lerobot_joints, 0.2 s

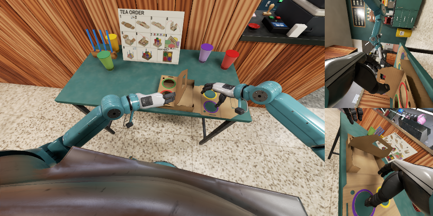R joints 47 49 -51 104 67 -46 -9, 522 -167 70, 11 15 -98, 64 74 19, 83, tips 15 -3 125, 21 96 125, 4 96 126. L joints 9 34 -28 132 47 -34 -54, 431 56 136, 72 -33 -61, -1 87 -49, 52, tips 15 -13 124, 21 -80 125, 4 -81 125. Torso joints 274. Base. Camera 147 13 533, 50 10 -86, 20 -98 0
{"right_j1.pos": 47.4, "right_j2.pos": 49.3, "right_j3.pos": -50.6, "right_j4.pos": 104.4, "right_j5.pos": 66.8, "right_j6.pos": -46.4, "right_j7.pos": -8.9, "right_grip.pos": 87, "right_thumb_x.pos": 15.3, "right_thumb_y.pos": -2.7, "right_thumb_z.pos": 124.6, "right_index_x.pos": 21.1, "right_index_y.pos": 95.8, "right_index_z.pos": 125.5, "right_middle_x.pos": 4.0, "right_middle_y.pos": 95.7, "right_middle_z.pos": 125.6, "left_j1.pos": 9.2, "left_j2.pos": 33.9, "left_j3.pos": -27.9, "left_j4.pos": 132.0, "left_j5.pos": 47.5, "left_j6.pos": -33.9, "left_j7.pos": -54.0, "left_grip.pos": 54, "left_thumb_x.pos": 15.5, "left_thumb_y.pos": -13.4, "left_thumb_z.pos": 124.4, "left_index_x.pos": 21.3, "left_index_y.pos": -80.1, "left_index_z.pos": 125.4, "left_middle_x.pos": 4.0, "left_middle_y.pos": -80.7, "left_middle_z.pos": 125.1, "t1.pos": 274.2, "forward.pos": 0.0, "left.pos": 0.0, "turn_left.pos": 0.0}

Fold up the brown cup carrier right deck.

{"right_j1.pos": 46.4, "right_j2.pos": 47.9, "right_j3.pos": -49.5, "right_j4.pos": 105.3, "right_j5.pos": 55.7, "right_j6.pos": -49.2, "right_j7.pos": 5.4, "right_grip.pos": 87, "right_thumb_x.pos": 15.1, "right_thumb_y.pos": -3.1, "right_thumb_z.pos": 124.7, "right_index_x.pos": 21.2, "right_index_y.pos": 95.7, "right_index_z.pos": 125.5, "right_middle_x.pos": 4.0, "right_middle_y.pos": 95.9, "right_middle_z.pos": 125.6, "left_j1.pos": 9.2, "left_j2.pos": 33.9, "left_j3.pos": -27.9, "left_j4.pos": 132.0, "left_j5.pos": 47.5, "left_j6.pos": -33.9, "left_j7.pos": -54.0, "left_grip.pos": 54, "left_thumb_x.pos": 15.4, "left_thumb_y.pos": -13.6, "left_thumb_z.pos": 124.4, "left_index_x.pos": 21.3, "left_index_y.pos": -79.2, "left_index_z.pos": 125.4, "left_middle_x.pos": 4.0, "left_middle_y.pos": -80.8, "left_middle_z.pos": 125.1, "t1.pos": 274.2, "forward.pos": 0.0, "left.pos": 0.0, "turn_left.pos": 0.0}
